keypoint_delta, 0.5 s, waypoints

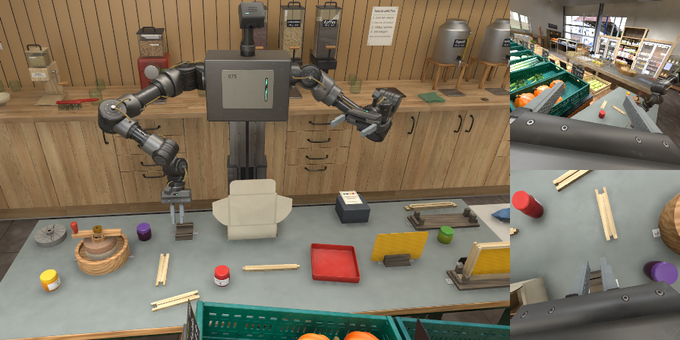R -289 925 1162, 3 92 -40, -100 0 -8, 20. L 323 533 1175, -71 7 -70, -70 4 72, 110. Base. Camera 1910, 1 51 86, 100 -1 0

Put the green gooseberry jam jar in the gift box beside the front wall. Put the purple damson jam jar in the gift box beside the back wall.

R500498505500499499500499499 L500498506500500499500499499 B531500498
